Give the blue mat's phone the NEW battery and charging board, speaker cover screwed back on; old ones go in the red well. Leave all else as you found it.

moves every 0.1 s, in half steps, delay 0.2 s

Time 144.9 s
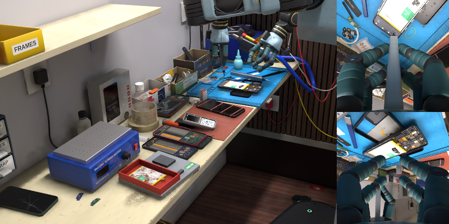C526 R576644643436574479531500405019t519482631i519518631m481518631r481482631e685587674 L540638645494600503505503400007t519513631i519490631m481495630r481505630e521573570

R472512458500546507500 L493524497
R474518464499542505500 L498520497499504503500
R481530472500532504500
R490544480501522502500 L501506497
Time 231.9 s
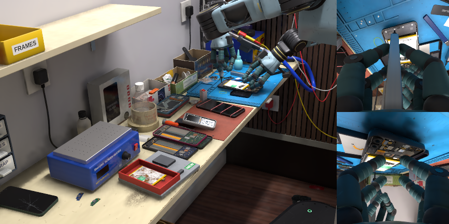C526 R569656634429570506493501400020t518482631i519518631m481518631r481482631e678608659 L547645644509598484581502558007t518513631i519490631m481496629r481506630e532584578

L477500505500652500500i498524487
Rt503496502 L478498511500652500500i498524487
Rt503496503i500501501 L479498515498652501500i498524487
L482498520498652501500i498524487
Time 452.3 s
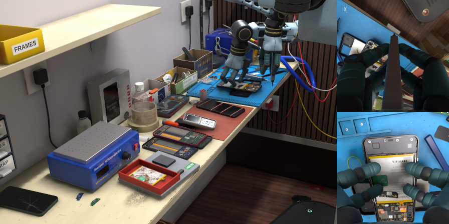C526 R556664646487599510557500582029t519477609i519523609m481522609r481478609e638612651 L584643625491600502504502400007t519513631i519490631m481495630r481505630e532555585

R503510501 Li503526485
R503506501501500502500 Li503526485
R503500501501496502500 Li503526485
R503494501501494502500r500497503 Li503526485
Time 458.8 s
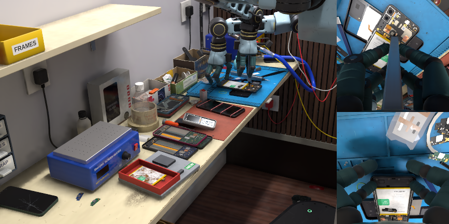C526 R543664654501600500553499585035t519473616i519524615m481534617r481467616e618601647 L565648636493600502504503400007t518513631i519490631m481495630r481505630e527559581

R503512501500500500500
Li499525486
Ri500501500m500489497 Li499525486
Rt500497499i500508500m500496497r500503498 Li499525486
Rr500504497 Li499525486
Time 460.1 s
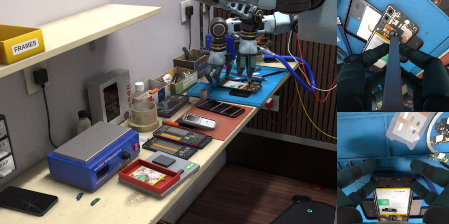C526 R543664654501600500553499585044t519470614i519530615m481533616r481467616e618601647 L565648636493600502504503400006t518513631i519490631m481495630r481505630e527559581

Rr500509493 Li498525486
Rm500490491 Li498525486
Rr500510492 Li498525486
Rm500489490 Li498525486
Rr500511491 Li498525486
Rm500488489 Li498525486
Rr500512490 Li498525486
Rm500487488r500512489 Li498525486
Li498525486
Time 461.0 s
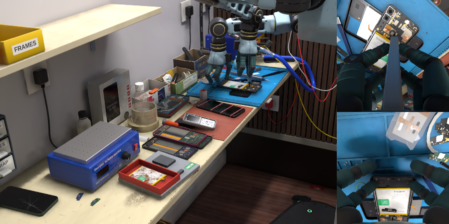C526 R543664654501600500553500585044t519470614i519530615m481533616r481467616e618601647 L565648636493600502504503400006t518513631i519490631m481495630r481505630e527559581

Rm500486487r500513488 Li498525486
Li498525486
Rr500514487 Li498525486
R502508499 Li498524486
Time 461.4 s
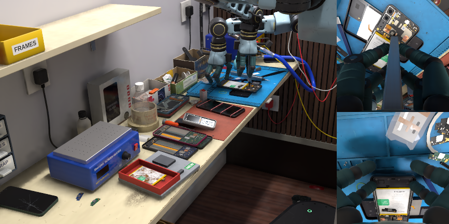C526 R543664654501600500553500585044t519470614i519530615m481533616r481467616e618601647 L565648636493600502504503400006t518513631i519490631m481495630r481505630e527559581

R500506500 Li498524486
R500502500 Li498525486
R502500499 Li498525486
R502496499 Li498525486
R503494501 Li498525486
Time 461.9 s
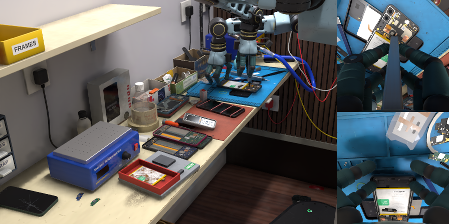C526 R543664654501600500553499585044t519470614i519530615m481533616r481467616e618601647 L565648636493600502504503400007t518513631i519490631m481495630r481505630e527559581

R503492501m500485487 Li498525486
Li498525486
Li498525486
R500498500r500515487 Li498525486
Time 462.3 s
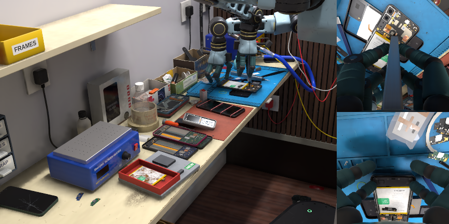C526 R543663654501600500553499585044t519470614i519530615m481533616r481467616e619601648 L565648637493600502504503400007t518513631i519490631m481495630r481505630e527559581

Li498525486
Li498525486
Li498525486
Li498525486
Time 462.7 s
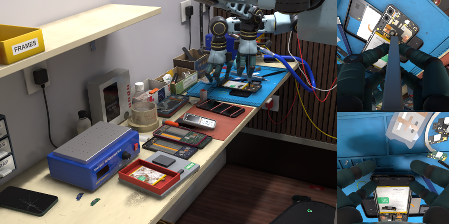C526 R543663654501600500553499585044t519470614i519530615m481533616r481467616e619601648 L565648637493600502504503400007t519513631i519490631m481495630r481505630e527559581

Li498524486
R502498499 Li498524486
Li498525486
R502494499 Li498525486
R500492500 Li498525486
R500490500 L501506497i498525486
R502490499m500484487 L501500497i498524486
R503492498 L504490495i498525486
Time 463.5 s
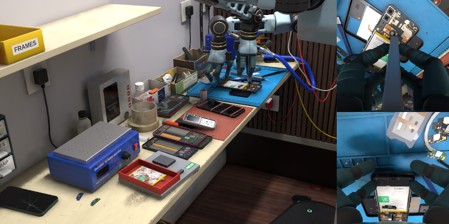C526 R543662654501600500553499585044t519470614i519530615m481533616r481467616e619601648 L565648637493600502504503400007t519513631i519490631m481495630r481505630e527559581

R505494497 L511482491i498525486
R509496495 L518478487i498525486e505480504
R514496492r500516487e510502508 L525484483i498525486
R519498489 L521498485i498525486
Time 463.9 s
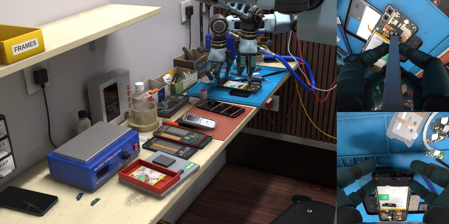C526 R543661654501600500553499585044t519470614i519530615m481533616r481467616e620601648 L565647636492600502504502400007t519513631i519490631m481495630r481505630e527558581

R521498488 L514510489i498525486
R522500486 L507518496i498525486
R521502488 L503518498i498525486
R515502491 L502514499i498525486
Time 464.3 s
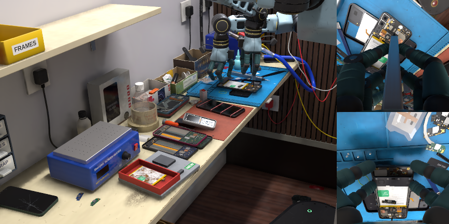C526 R546660652500600501553499585044t519470614i519530615m481533616r481467616e622603649 L568645634492600502504503400007t519513631i519490631m481495630r481505630e528556582

R510502494 L502510499i498525486
R507504496 Li498525486
R504506500 Li498525486
R503508501 Li498525486
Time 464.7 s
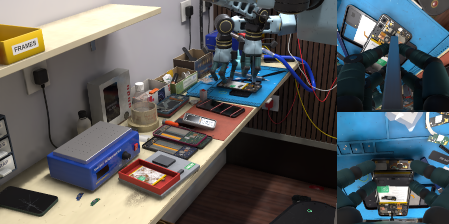C526 R548660651500600501553499585044t519470614i519530615m481533616r481467616e625604650 L569647634492600502504502400007t519513631i519490631m481495630r481505630e528557582

Li498525486
R502504499m500483487 Li498525486
Li498525486
Li498525486
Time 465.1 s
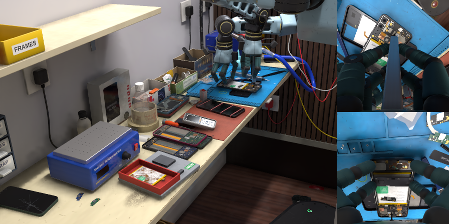C526 R549662651501600500553499585044t519470614i519530615m481533616r481467616e625605650 L569647634492600502504502400007t519513631i519490631m481495630r481505630e528557582

R500500500r500517487 Li498525486
Li498525486
Li498525486
Li498525486
Li498525486
R502500499 Li498525486
R501500497 Li498525486
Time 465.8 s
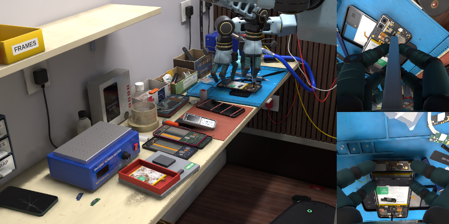C526 R549662651501600500553499585044t519470614i519530615m481533616r481467616e625605650 L569647634492600502504503400007t519513631i519490631m481495630r481505630e528557582

R499500498500498500500 Li498525486
R498500497 Li498525486
R498502497 Li498525486
R501504497 Li498525486
R501504497 Li498525486
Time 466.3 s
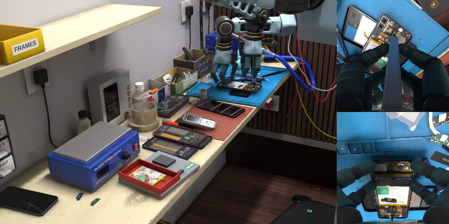C526 R548662650501600500552499585044t519470614i519530615m481533616r481467616e625605649 L569647634493600502504503400007t519513631i519490631m481495630r481505630e528557582

R502504499 Li498525486
Rm500482486 Li498525486
Li498525486
Li498525486
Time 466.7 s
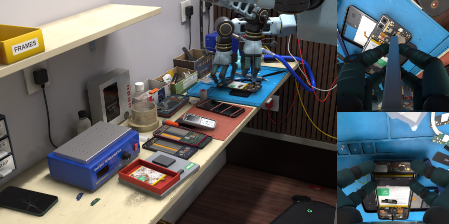C526 R548663650501600500552499585044t519470614i519530615m481533616r481467616e624605649 L569647634493600502504503400007t519513631i519490631m481495630r481505630e528557582

Li498525486
Rr500518486 Li498525486
Li498525487
Li498525487
Rt500497502i500502501m500483489r500516489 Li498525486
Li498525486
Rt500495503i500505503m500485492r500515492 Li498525486
R499498498r500514492 Li498525486
Rt500496502i500504503m500487494r500513494 Li498525486
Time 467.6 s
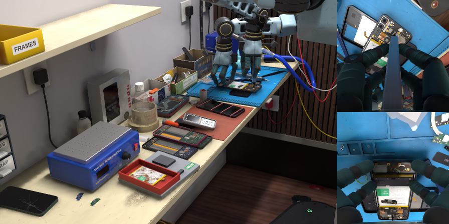C526 R548663650501600500552499585048t519468616i519532615m481533616r481467616e624605649 L569647634493600502504503400007t519513631i519490631m481495630r481505630e528557582

Rt500498502m500487495r500512495 Li498525486
R502498499m500488496r500512496 Li498525486
Rr500511497 Li498525486
Rt500498502i500502502m500490499r500510500 Li498525486
